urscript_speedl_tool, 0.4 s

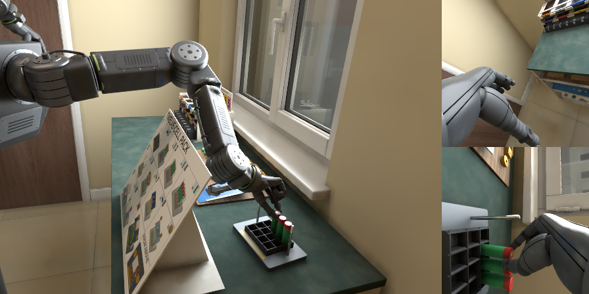R 164 422 636, 55 79 -26, 48 -5 88, 10, tips 12 21 105, 13 50 106, 5 37 57, -8 35 50, -18 34 46. L -675 152 1160, 0 100 0, -28 0 -96, 81, tips 13 10 103, 18 -89 104, 3 -90 105, -11 -90 102, -24 -88 86. Base. Camera 500, 2 38 93, 100 -6 0

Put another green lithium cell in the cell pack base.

speedl(in_tool([0.000, 0.001, 0.000, 0.00, 0.00, 0.00]), a=5) # right
rq_move(197) # right
set_thumb([0.000, -0.010, 0.000]) # right
set_index([-0.003, 0.021, 0.001]) # right
set_middle([0.000, 0.000, 0.005]) # right
set_ring([0.000, -0.003, 0.005]) # right
set_little([0.000, 0.000, 0.000]) # right
speedl(in_tool([0.000, 0.000, 0.000, 0.00, 0.00, 0.00]), a=5) # left
rq_move(0) # left
set_thumb([0.000, 0.000, 0.000]) # left
set_index([0.000, 0.000, 0.000]) # left
set_middle([0.000, 0.000, 0.000]) # left
set_ring([0.000, 0.000, 0.000]) # left
set_little([0.000, 0.000, 0.000]) # left
set_base([0.000, 0.000, 0.000])
